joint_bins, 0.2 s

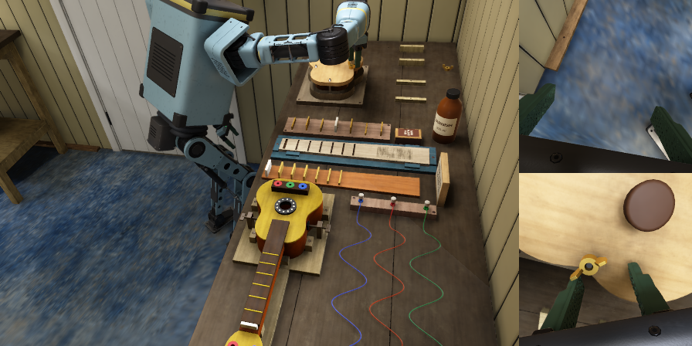R joints 135 65 -108 101 -82 89 -121, 489 -389 995, 0 0 -100, 40 92 0, 51. L joints 25 3 26 26 -111 35 49, 260 272 361, 38 -36 -85, -70 -72 -1, 110. Torso joints 423. Base. Camera -680 -1447 1825, 40 63 -66, 79 -60 -10

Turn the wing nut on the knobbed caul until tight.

129 136 129 135 127 130 128 119 128 128 128 127 128 128 128 255 128 128 128 128
